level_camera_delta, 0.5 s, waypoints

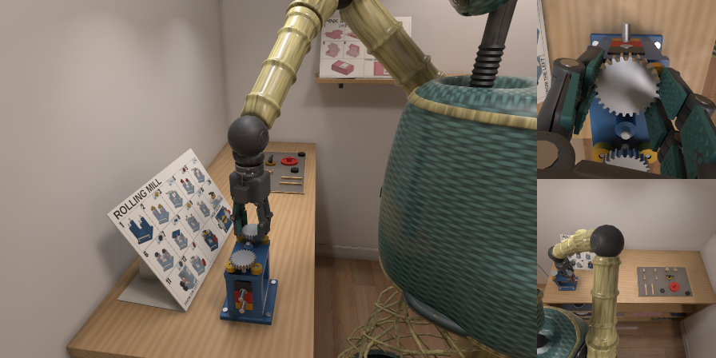R -45 435 627, 0 100 0, 91 0 -40, 49. Base. Camera 624, -1 44 90, 100 1 0

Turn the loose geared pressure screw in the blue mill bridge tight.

R501499500500503500515 B500500500
